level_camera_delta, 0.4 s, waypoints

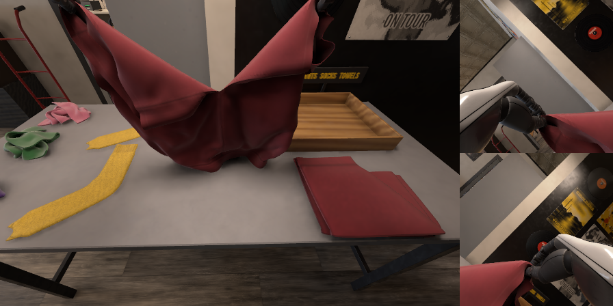R 164 17 405, 0 81 59, 1 -59 81, 0, tips 19 42 124, 20 58 125, 5 48 125. L -277 16 404, -1 80 59, 2 59 -80, 0, tips 16 -37 125, 22 -50 126, 5 -46 125. Base. Head 0 43. Camera 1278, 0 68 73, 100 0 0

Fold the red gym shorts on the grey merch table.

R503444513514500500500t501533483i500481492m500489493 L495444513514502500500t504466483i496524488m500511493 B500500500
